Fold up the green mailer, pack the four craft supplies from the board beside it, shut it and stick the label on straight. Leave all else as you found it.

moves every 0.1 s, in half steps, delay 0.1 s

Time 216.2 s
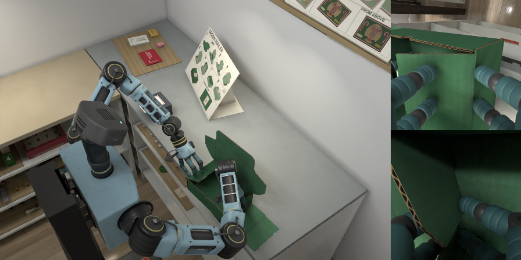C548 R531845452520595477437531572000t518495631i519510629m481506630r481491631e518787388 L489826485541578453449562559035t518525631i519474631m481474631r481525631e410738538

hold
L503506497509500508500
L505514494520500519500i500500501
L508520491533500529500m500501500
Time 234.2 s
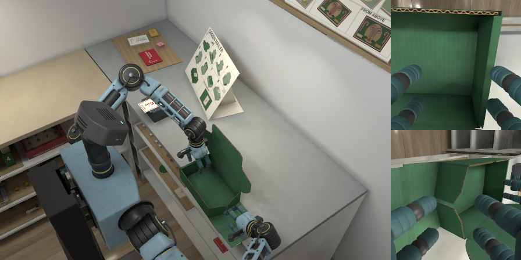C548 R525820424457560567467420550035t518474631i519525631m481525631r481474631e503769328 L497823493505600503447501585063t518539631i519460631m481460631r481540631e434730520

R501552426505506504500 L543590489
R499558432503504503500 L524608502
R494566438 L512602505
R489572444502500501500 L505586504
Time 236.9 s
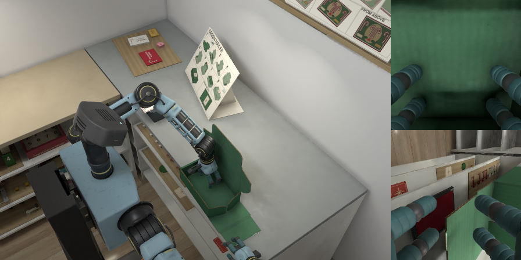C548 R523845410457557571470418548035t518474631i519525631m481525631r481474631e500773327 L504845492507600504449500586063t519540632i519461632m481460631r481540631e444744516

R474496541
R482482532
R491466521 Lt501501500
R500456516 Li500496500
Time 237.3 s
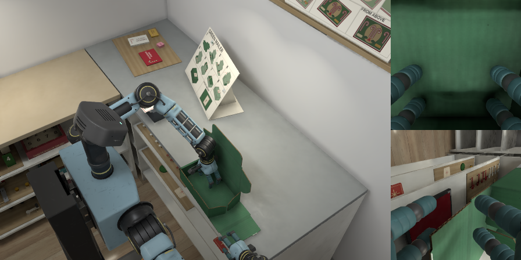C548 R519844417458557570470418549035t518474631i519525631m481525631r481474631e501774327 L504845492507600504449500586063t518540632i519461631m481460631r481540631e444744515

R503454515502500501500
R508456519505500504500r500501500
R508456525506500505500
R511456527507500504500
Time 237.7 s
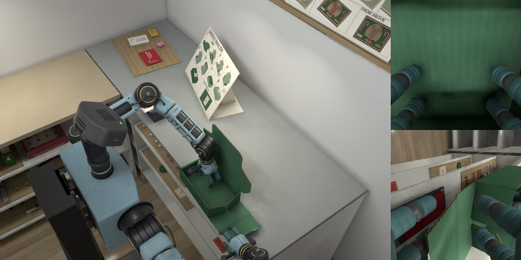C548 R520837419457556571471417548035t518474631i519525631m481525631r481473631e501771327 L504845492507600504449500586063t519540631i519460631m481460631r481540631e444744515

R511452530507500504500 Lt500501500
R513452531509500505500r500503499
R513452531509500505500
R508466522r500504499 Li500496501
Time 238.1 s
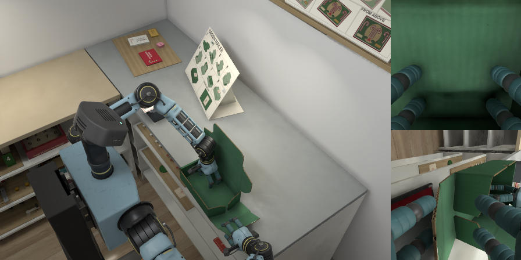C548 R522829424456552573473414544036t518474631i519525631m481525631r481473631e502773328 L504845492507600504449500586063t519540631i519460631m481460631r481540631e444744515

Rt500501500
hold
R500498503t500502500
hold
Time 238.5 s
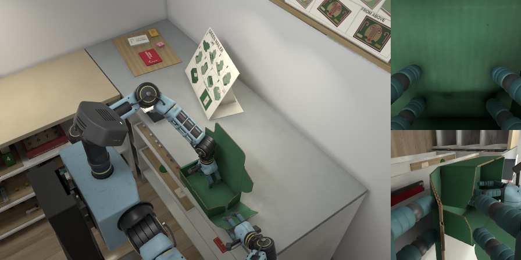C548 R523826426455550574474413542036t518474631i519525631m481525631r481474631e503773329 L504845492507600504448500586063t518540631i519460631m481460631r481540631e444744515

hold
R496488515503500503500r500503500 Li500495501
R493476528507500504500
R489466538511500506500 Lt501501501
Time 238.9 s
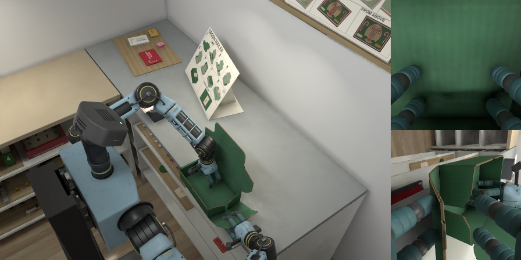C548 R523824427455548575475412541035t518475631i519525631m481525631r481475631e503774329 L504845492507600504448500586063t518540631i519460631m481460631r481540631e444744516

R487464541512500507500
R484462541512500507500
R481462539512500507500r500501500 Li500495501
R484472529509500505500 Lt500502501
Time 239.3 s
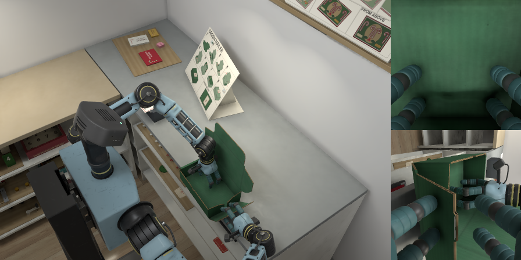C548 R521818434453541578479409535034t518475631i519525631m481525631r481476631e504777331 L504845492507600504449500586063t519540631i519460631m481460631r481540631e444744515

Rt500499500
Rr500501500
hold
Rr500500499
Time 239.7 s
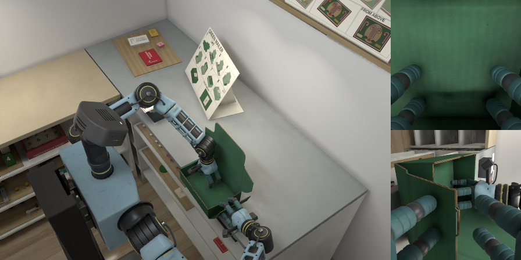C548 R520816436452539579479408533035t518474631i519525631m481525631r481475631e504777331 L504845492507600504449500586063t518540631i519461631m481460631r481540631e444744515

hold
R497500503
Li500494501
R496502505t500501500r500501500 Lt501502500
hold
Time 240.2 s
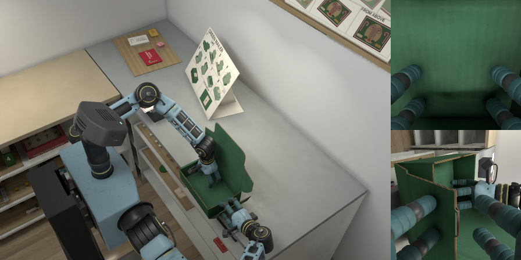C548 R520816436452539579480408533035t518474631i519525631m481525631r481475630e504777331 L504845492507600504448500586063t518540631i519461631m481460631r481540631e444744515

Li500494500
Rr500500501
hold
hold
R483482527509500505500
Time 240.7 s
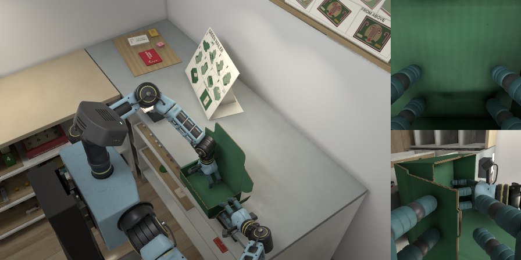C548 R520816436452539579479408533035t518475631i519525631m481525631r481475631e504778331 L504845492507600504449500586063t519540631i519460631m481460631r481540631e444744515

R467466553517500511500r500499500
R455464574523500513500 Li500493501
R451476579523500513500
R455494574518500510500
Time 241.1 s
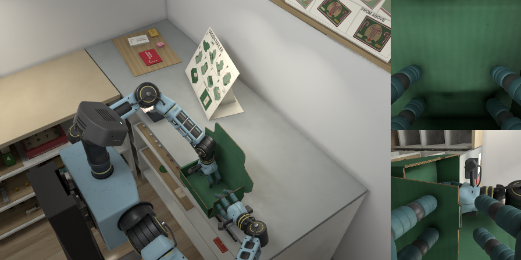C548 R514811446450527582485404523035t518475631i519525631m481525631r481474631e504784335 L504845492507600504449500586063t519540631i519460631m481460631r481540631e444744515

R458510567514500509500t501500500 Lt500503500
R468526551
R477534538r500501500 Li500493500
R485530521
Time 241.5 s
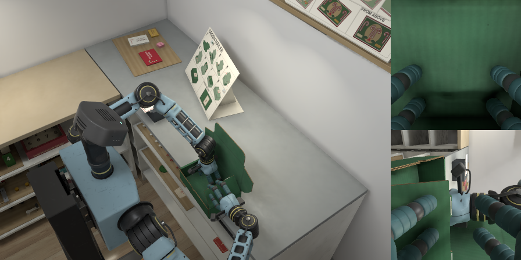C548 R508814455449520584489402517034t519475631i519525631m481525631r481475631e504792341 L504845492507600504449500586063t519540631i519461631m481460631r481540631e444744516

R496516505t500499500
R518498468497500497500r500499500
R542486431491500495500
R560486399488500493500t499497500 Lt500503501
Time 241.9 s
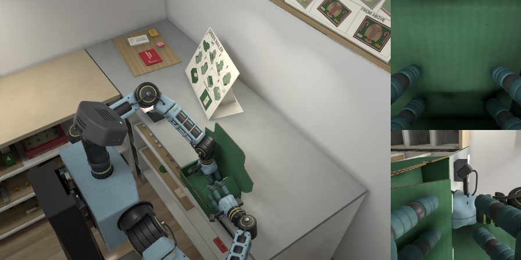C548 R510815452450522583488402519034t519476631i519525631m481525631r481476631e504790339 L504845492507600504449500586063t519540631i519460631m481460631r481540631e444744515

R568494385486500491500
R571508382486500491500
R571522385486500491500
R566540391488500493500t500501500
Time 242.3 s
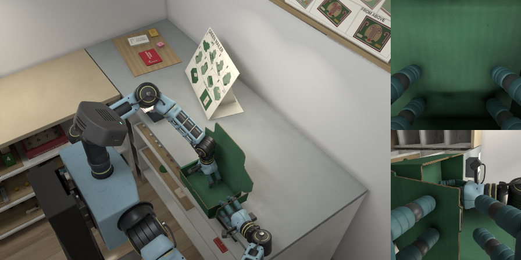C548 R522816432451531582484405526036t518473631i519525631m481525631r481475631e503778330 L504845492507600504448500586063t518540631i519460631m481460631r481540631e444744515

R558556405488498493500
R537578440
R515592476
R498574499
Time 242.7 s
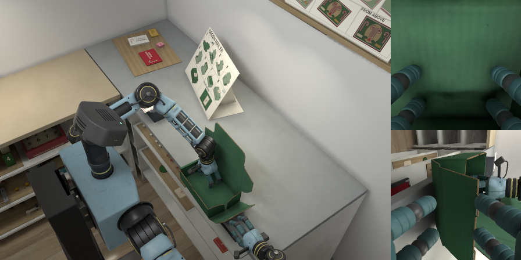C548 R529828420452536580481407530035t518474631i519525631m481525631r481475631e502779330 L504845492507600504448500586063t518540631i519460631m481460631r481540631e444744515

Li500492501
hold
R499502502
Lt501504501
hold
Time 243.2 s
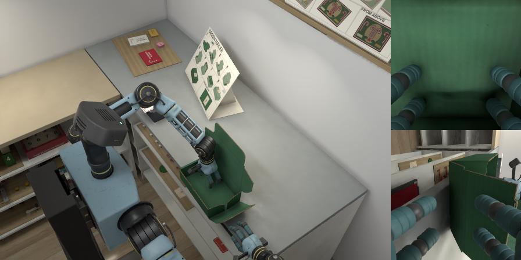C548 R529833421452537580480407531035t518474631i519525631m481525631r481475631e502782332 L504845492507600504448500586063t518540631i519460631m481460631r481540631e444744515

R493498515
R480496538 Lt501504500
R469488557498500499500
R462478565497500497500
R461468564494500498500
